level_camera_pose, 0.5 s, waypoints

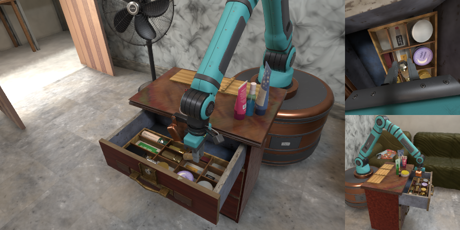R 44 603 561, 0 100 0, -56 0 -83, 25. Camera 1152, -5 59 80, 100 8 0
R511651390500600500444500417025

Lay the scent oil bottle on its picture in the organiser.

R511660390500600500444500417021
